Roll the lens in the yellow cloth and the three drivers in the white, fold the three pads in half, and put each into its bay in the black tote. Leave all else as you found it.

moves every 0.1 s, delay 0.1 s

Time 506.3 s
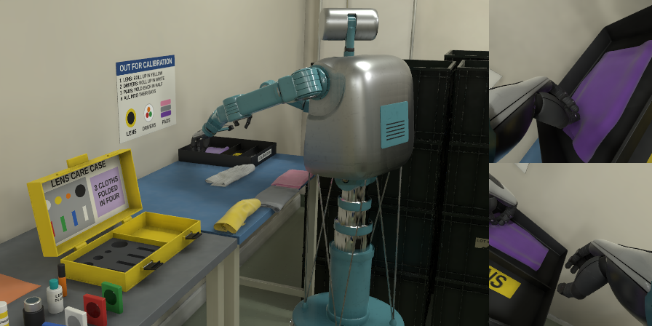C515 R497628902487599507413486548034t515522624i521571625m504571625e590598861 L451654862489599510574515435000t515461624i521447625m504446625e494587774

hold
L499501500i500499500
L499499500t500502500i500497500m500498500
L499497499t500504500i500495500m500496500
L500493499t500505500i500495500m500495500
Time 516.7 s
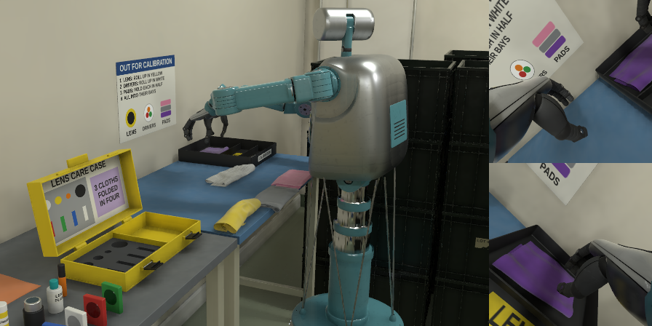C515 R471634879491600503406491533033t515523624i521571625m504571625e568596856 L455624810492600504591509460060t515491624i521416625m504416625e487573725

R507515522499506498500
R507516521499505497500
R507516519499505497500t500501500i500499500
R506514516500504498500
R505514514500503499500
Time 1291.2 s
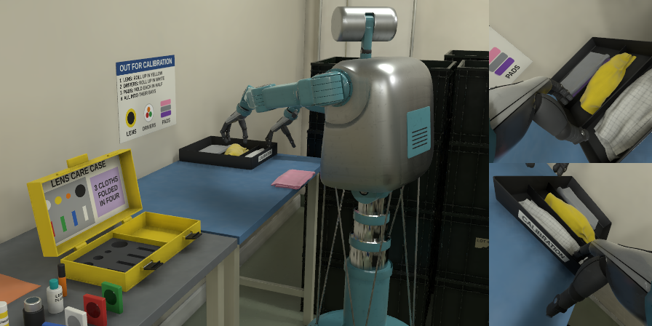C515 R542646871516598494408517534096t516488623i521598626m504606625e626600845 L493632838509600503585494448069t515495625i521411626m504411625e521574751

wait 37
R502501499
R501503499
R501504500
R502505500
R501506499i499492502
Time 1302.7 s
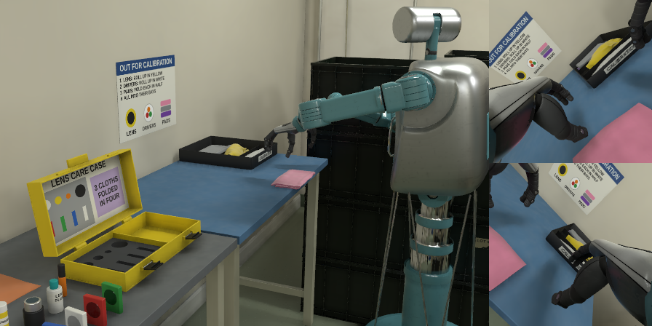C515 R561633831480598506406479527072t515504624i521592625m504591625e663608834 L536631788479597513587524458062t515491624i521415626m504414625e558579700

R501499480503502511500t500506500i500494500m500498500 L512502481503502509500
R501500480504501511500t500504500i500497500m500495500 L512502482503502509500t500499500
R502500482504501511500i500496500 L513501483503502508500t500499500m500501500
R503500483503501510500t500502500m500499500 L512501483504502508500t499500500m499500500e499504486
R505502483502500509500t500507500i500495500m500499500 L512504484504501508500t500496500i500503500m500502500
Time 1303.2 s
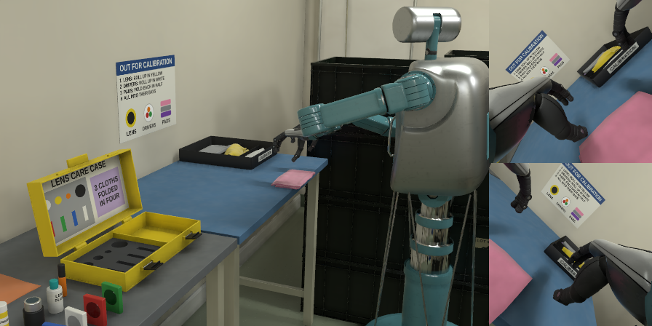C515 R561632821461591513413459527061t515509624i521586625m504585625e669616828 L542632778464591520580541457060t515490624i521415626m504415625e557582690

R507504484503499509500t500501500i500499500 L513506485504501507500t500499500i500502500m500502500
R509507484503499509500t500504500i500497500m500497500 L515508484504501508500t500497500
R512510482503500510500t500498500i500499500m500498500 L516510483504501508500t500500499m500502500
R514513481503500510500t500502500i500498500m500499500 L516512483505501508500t500500499e504513492
R515514481503499510500t500499500m500498500 L516513484505501509500t500501500m500501500
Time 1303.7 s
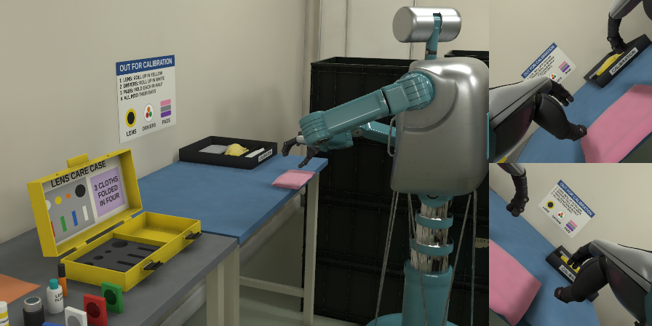C515 R565635812445582517422443524055t515513624i521582625m504584625e678624819 L549635769451583528572556459056t515488624i521417626m504417625e558588683

R516515481503499509500e526511477 L516515485504501509500t500500501i500501500m500501500
R516515481503499509500m500497500 L516515485504501508500t500499501i500502500m500501500
R516515482502499508500 L516515485505501508500t500495500
R516515484502499507500m500499500 L514515486504500507500t500498500m500501500
R514514486502499507500t500501500 L513514489504500506500t500497500i500502500m500502500
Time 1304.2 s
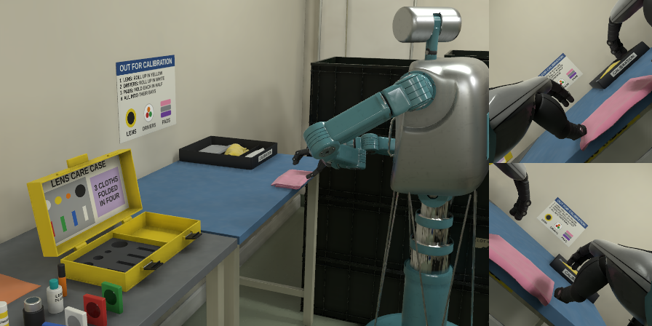C515 R573642802432571519432430520054t515513624i521581625m504581625e693630805 L558643761440571536561570463053t515486624i521419626m504418625e562596680

R512513488502499506500 L512512491503501505500t500501500i500501500m500501500e512518492
R510510491502499505500 L509510492502501504500e511517490
R508507493 L506507494502500503500e509512492
R504505496500500501500 L503504497501500502500e505507496
hold
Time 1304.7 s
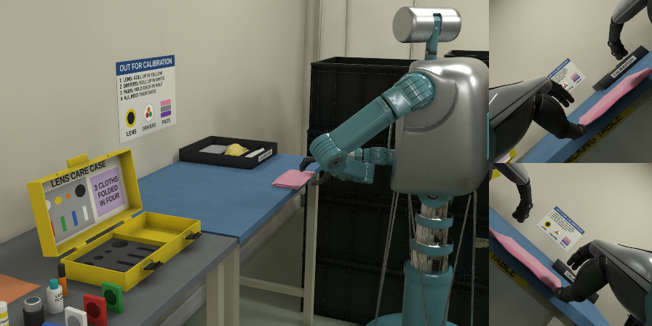C515 R579647796426565520438424517053t515513624i521581625m504581625e702632788 L562647757435565540555576467052t515487624i521420626m504420625e567605677

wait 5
L499500500
hold
hold
hold
R499503501500500501500t500499500e499500496 L499503500t500501500i500499500m500499500
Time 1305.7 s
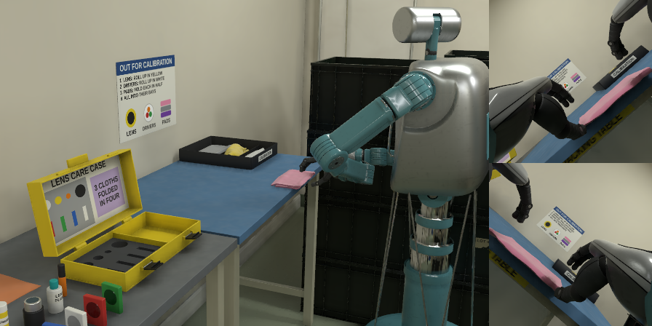C515 R579648796426565520438424517053t515513624i521581625m504581625e702632787 L562648757435564540555576467052t515487624i521420626m504420625e568605676

R498507502t500498500i500501500m500501500e498500494 L498507500501500501500t500502500i500498500m500498500
R498509502501500501500e497501492 L498510500
R497511502501500501500t500498500i500502500m500502500e496501493 L497511500501500501500t500502500i500498500m500498500
R496512502500500501500e494501499 L496511501
R495511502500500502500t500498500i500502500m500502500e493501507 L496511501500500501500t500502500i500498500m500498500
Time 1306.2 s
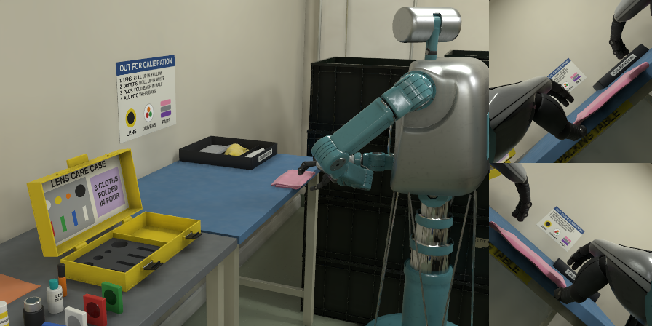C515 R577652797425563521439422516056t515512624i521582625m504582625e701633784 L561652757434563541554578468056t515489624i521418626m504418625e569607677

R494511502e493501513 L496511501500500502500
R494510503500500502500e492500515 L495510501501500502500
R494508503t500499500m500501500e492500513 L494508501
R494506503501500501500e492500510 L494506502
R493504503e492500507 L494504503
